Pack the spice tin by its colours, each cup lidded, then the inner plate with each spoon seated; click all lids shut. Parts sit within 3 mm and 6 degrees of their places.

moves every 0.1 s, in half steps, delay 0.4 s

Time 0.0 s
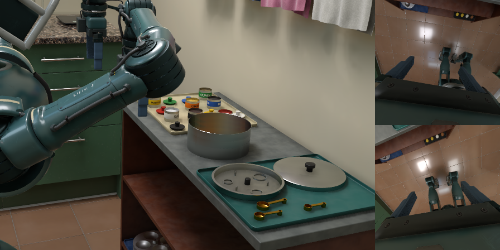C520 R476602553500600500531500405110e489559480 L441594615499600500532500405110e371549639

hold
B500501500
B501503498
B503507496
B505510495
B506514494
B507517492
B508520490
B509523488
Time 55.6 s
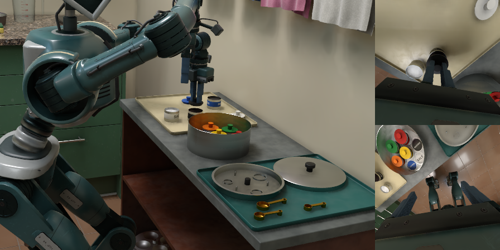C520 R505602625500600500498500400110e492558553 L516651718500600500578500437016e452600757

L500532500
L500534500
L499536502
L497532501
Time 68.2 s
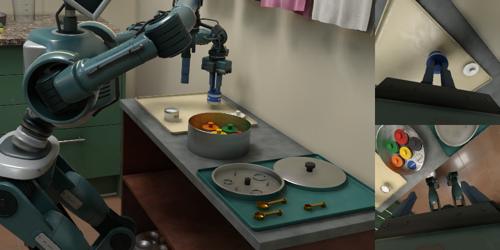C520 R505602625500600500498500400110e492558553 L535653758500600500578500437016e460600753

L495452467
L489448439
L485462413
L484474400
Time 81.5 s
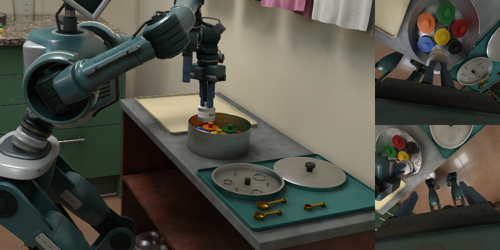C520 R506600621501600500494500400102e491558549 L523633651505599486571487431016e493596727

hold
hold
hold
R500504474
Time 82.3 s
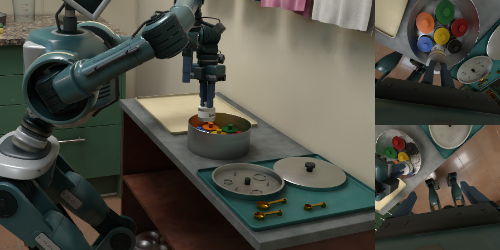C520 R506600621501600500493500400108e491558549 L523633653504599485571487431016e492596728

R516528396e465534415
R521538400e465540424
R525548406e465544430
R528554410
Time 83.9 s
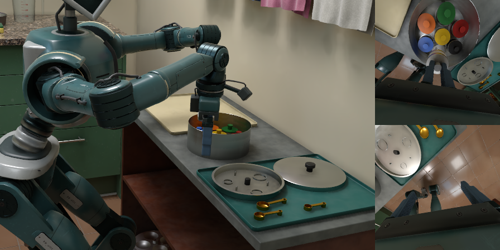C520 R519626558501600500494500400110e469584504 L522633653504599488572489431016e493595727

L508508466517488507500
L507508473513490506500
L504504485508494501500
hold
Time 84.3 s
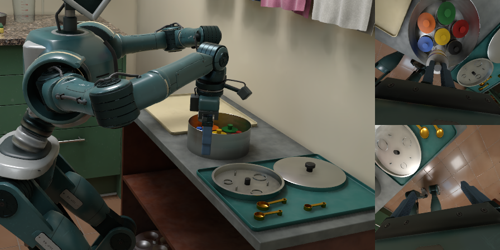C520 R519625558501600500494500400110e469584504 L523634651503600492574492433016e494595725

hold
hold
hold
L501524498
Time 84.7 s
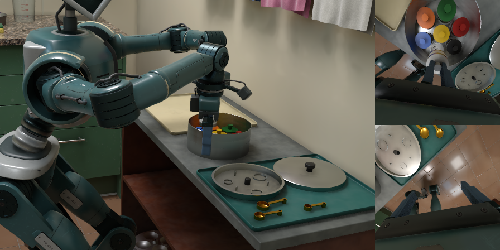C520 R519626558501600500494500400110e469584504 L524635646501600500578500437016e499594716

L503550499
L503570499
L502578501
L500568500
L500552500
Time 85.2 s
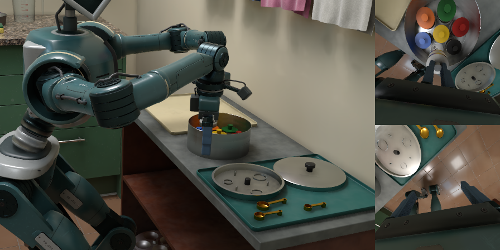C520 R519626558501600500494500400110e469584504 L524635646501600500578499437016e499594716

L500536500
L500526500
L500514500
hold
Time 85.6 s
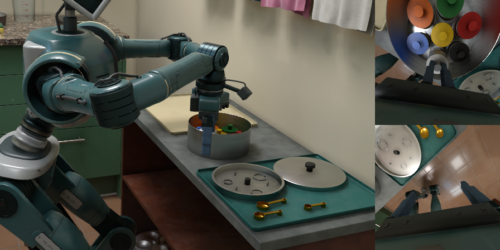C520 R519626558501600500494500400110e469584504 L524651646501600500578500437016e499602717

hold
L500502500499498502511
hold
hold
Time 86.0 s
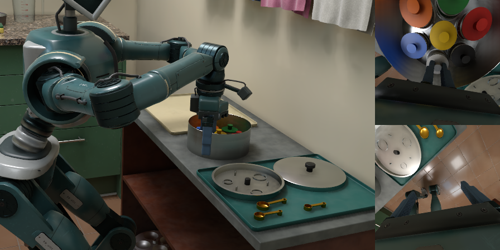C520 R519626558501600500494500400110e469584504 L524658646501600500578499437016e499605717

hold
hold
hold
L497472507
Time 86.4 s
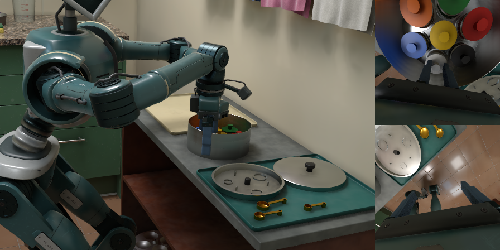C520 R519626558501600500494500400110e469584504 L524658646500600500578500438027e499605717

L493444517
L485424535
L474422556
L466430575
L462444584
L460452587
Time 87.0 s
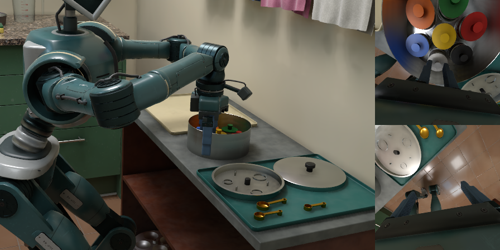C520 R519626558501600500494500400110e469584504 L524652648500600500578500438027e498602718

L459456589
L459456591e427480564
L459456591
L459456591
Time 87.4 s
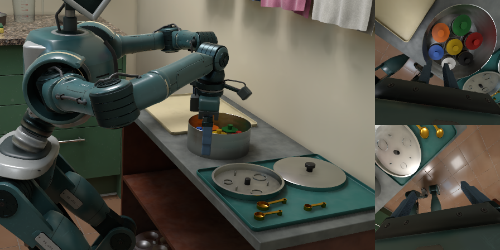C520 R519626558501600500494500400110e469584504 L518639660501600500578499438027e490596731

L461460586
L468468569
L478476551
L488488528
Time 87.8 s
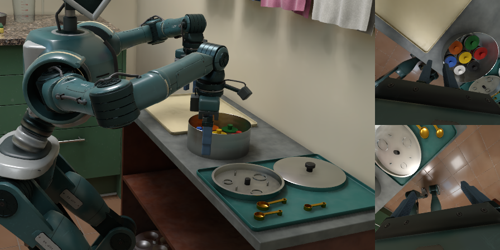C520 R519626558501600500494500400110e469584504 L509628682501600500579499438027e474593745

L496496509
hold
hold
B500498503
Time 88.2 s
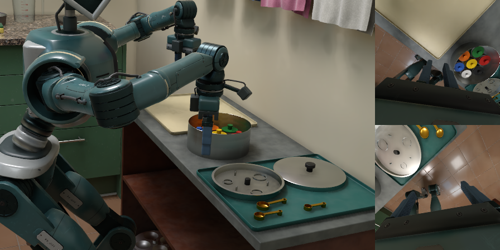C520 R519626558501600500494500400110e469584504 L503621696501600500579499438027e460593753

B501494513
B502488527
B504481541
L500500500500502500500 B505475552
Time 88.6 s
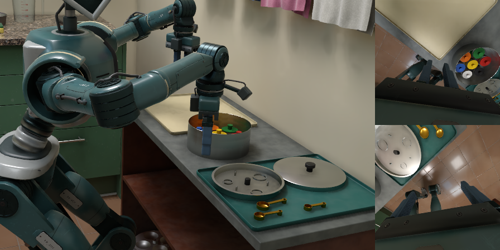C520 R519626558501600500494500400110e469584504 L502620698500600500579500438027e460593753

B506471562
L501500498500500500500 B507468568
B508466573
B508465574
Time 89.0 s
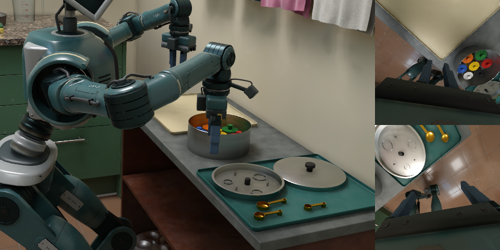C520 R524625561501600500501500400110e478584503 L497620699500600500583500444027e451593752

B508466573
B507468568
B506472560
B505477550
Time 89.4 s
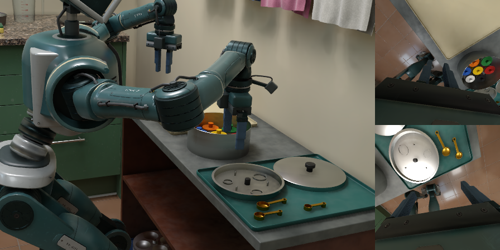C520 R538626570501600500520500402110e505584505 L484620700500600500592500461027e429593743

L499500502 B504482538
B503488525
B501495511
hold
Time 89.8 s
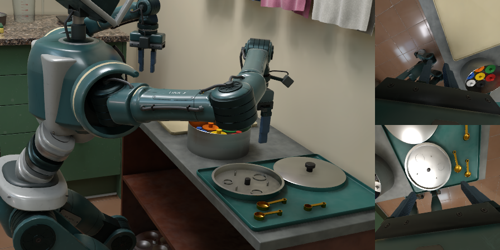C520 R550626582501600500540500408110e531584511 L471620699500600500598500480027e408593729

hold
hold
hold
hold
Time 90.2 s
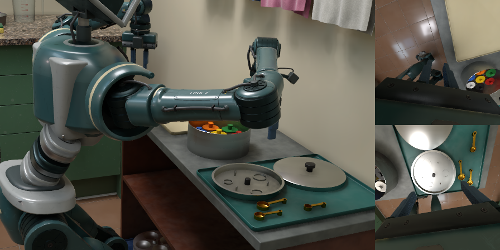C520 R555626588501600500547500412110e541584516 L466620698500600500599500488027e401593723

R497524503500500500460
R494550508500502500460
R491574511500506500460
R489588515499508502460
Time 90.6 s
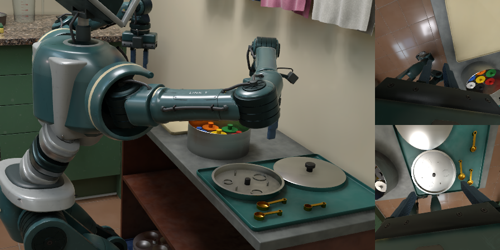C520 R554626588501600500547500412110e540584516 L466620698500600500599500488027e401593723

R488592517499508502460
R489586515500506500460
R491568511502504501460e505516509
R492548508
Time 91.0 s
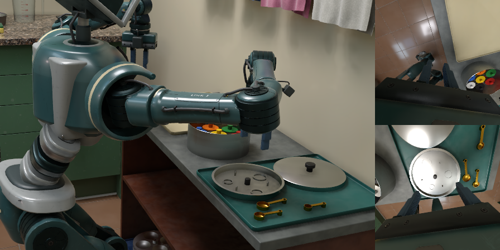C520 R553637590501600500545500410083e541587516 L466620698500600500599500488027e401593723

R496524505
hold
hold
hold
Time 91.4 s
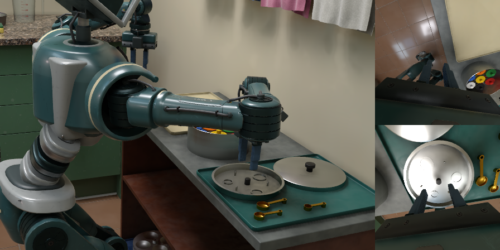C520 R551654592500600500541500409047e543593519 L466620698500600500599500488027e401593723

R507520494
R513542490
R510554491
R503548497
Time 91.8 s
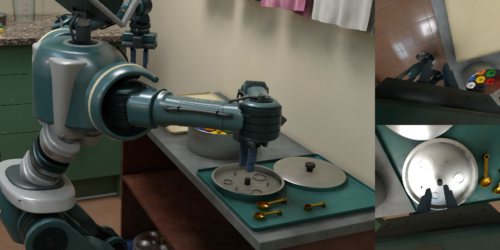C520 R550656593500600500541500409029e543593519 L466620698500600500599500488027e401593723

R500528500
hold
hold
R500500500500502500470
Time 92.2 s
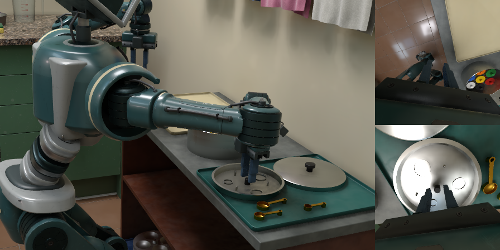C520 R552664591500600500541500409029e543596518 L466620698500600500599500488027e401593723

hold
hold
hold
hold
hold
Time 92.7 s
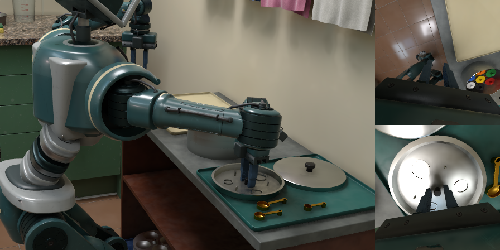C520 R552667591500600500540500409028e543598519 L466620698500600500599500488027e401593723

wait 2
R500472500
R500442500
R499414508
R495404517
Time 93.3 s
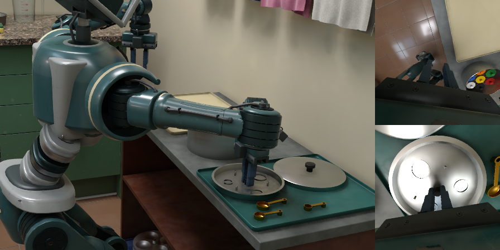C520 R552667591500600500540500408015e543598519 L466620698500600500599500488027e401593723

R490408539e509458534
R485424559
R480452581
R475476594
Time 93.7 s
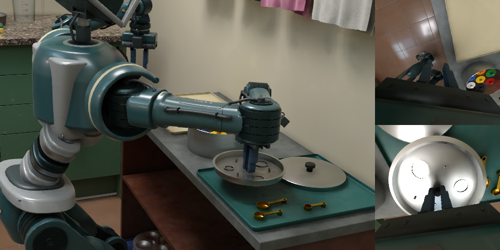C520 R552654592500600500540500408015e543594518 L466620698500600500599500488027e401593723

R473492599500502500500
R473500599
R474502600e500492602
R474504600e493492597
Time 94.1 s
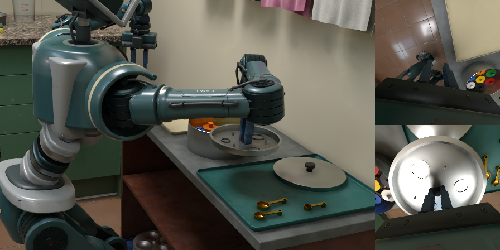C520 R549640606499600500540500408015e546587529 L466620698500600500599500488027e401593723

R473502599501502498500
R473504599
R473504599
R476506592
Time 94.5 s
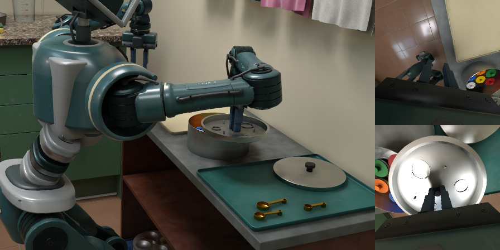C520 R544640625499600499539500408015e548585551 L466620698500600500599500488027e401593723

R481508575
R486508553
R493506525
hold
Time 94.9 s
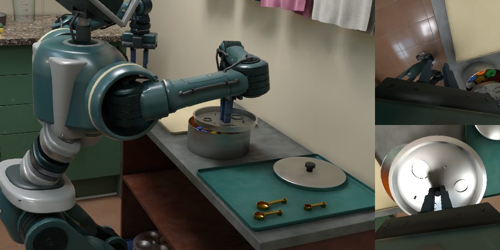C520 R538641649500600499538499408015e544585573 L466620698500600500599500488027e401593723

hold
hold
R502506501
R504514502
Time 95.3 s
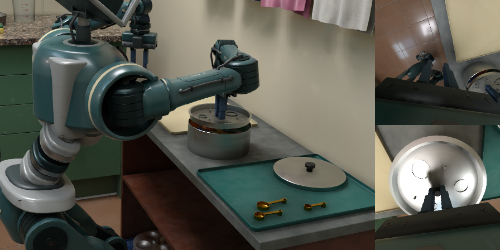C520 R535643659500600499538499408015e539587584 L466620698500600500599500488027e401593723

R502520501
R500520500
R500512500
R500504500
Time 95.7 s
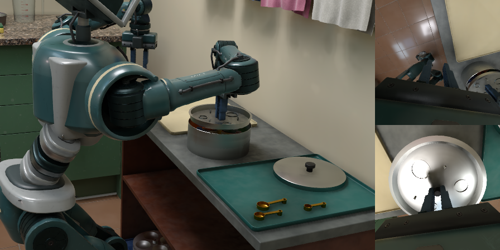C520 R536644659500600500538500408015e539587584 L466620698500600500599500488027e401593723

hold
hold
R500512500
R500522500
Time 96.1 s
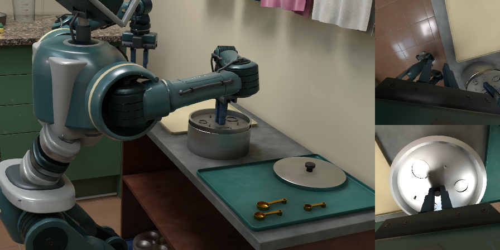C520 R536647659500600500538500408015e540589585 L466620698500600500599500488027e401593723

R498518499
R498504499
hold
hold
R500500500500500500511
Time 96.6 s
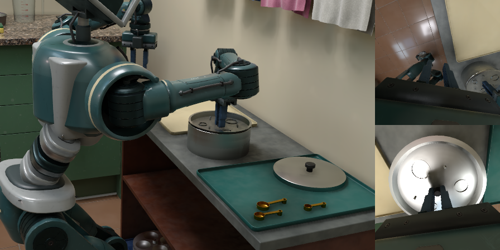C520 R536650659500600500538500408015e540591585 L466620698500600500599500488027e401593723

hold
hold
hold
hold
hold
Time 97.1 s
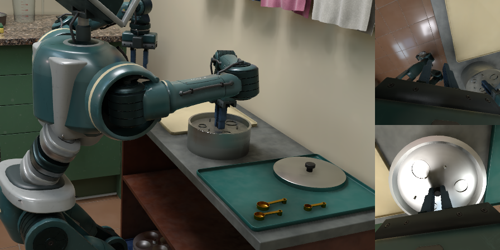C520 R536651659500600500538500408018e540591585 L466620698500600500599500488027e401593723

R502470494
R509442484500500500495
R527440457
R545462430
R557488413
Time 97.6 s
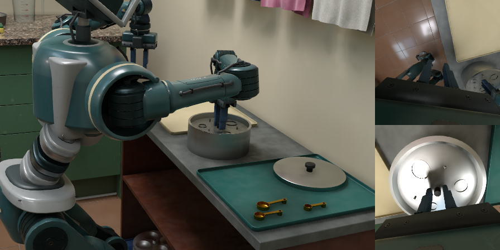C520 R536650659500600500538500408026e540591585 L466620698500600500599500488027e401593723

R558510405e529500408
R558520405e522504407
R560520406
R560520406
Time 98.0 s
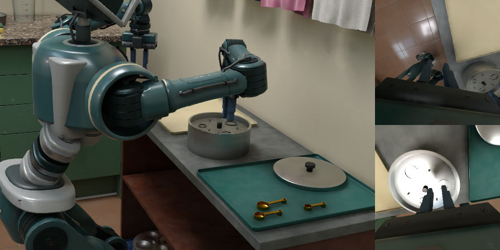C520 R543640648500600500538500408021e543586576 L466620698500600500599500488027e401593723

R558520405500502500500
R558520405
R558520405
R560520406
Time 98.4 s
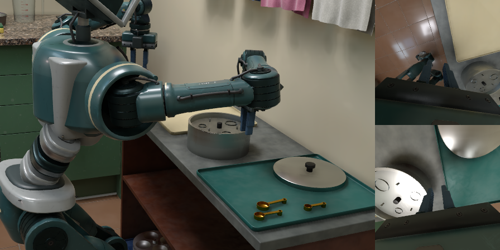C520 R555644627500600500538500408021e548587555 L466620698500600500599500488027e401593723

R560520406e486506431
R559520403
R558518405
R560520406
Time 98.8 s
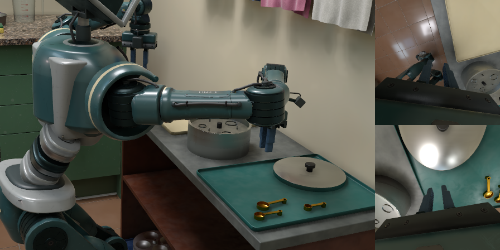C520 R567648607500600501538501407021e548591536 L466620698500600500599500488027e401593723

R560520406
R560520406498502499500
R555522413
R543524431
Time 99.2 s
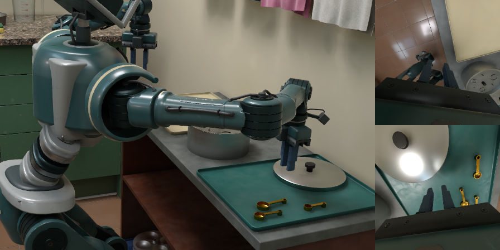C520 R579652586500600501538501407021e544593522 L466620698500600500599500488027e401593723

R529526454
R515516476
R506506492
hold
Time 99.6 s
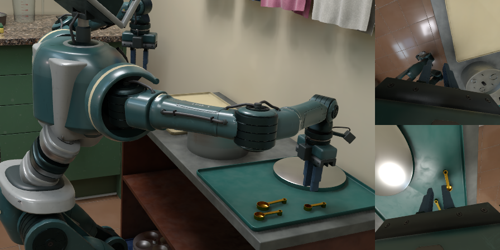C520 R591657567500600500537500407021e541596513 L466620698500600500599500488027e401593723

hold
R499516502500498500500e501496503
R499530502500496500500
R500534500
